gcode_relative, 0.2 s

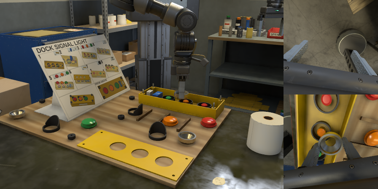R 508 -38 86, 0 0 -100, 96 -29 0, 56. L 321 463 284, 0 0 -100, 0 -100 0, 110. Base. Camera 1487 -401 458, -92 19 -34, 20 98 0

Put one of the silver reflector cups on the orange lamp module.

T1 G91 G1 X-9.7 Y17.8 Z0.5 A0.0 B0.0 C0.0 S52.5
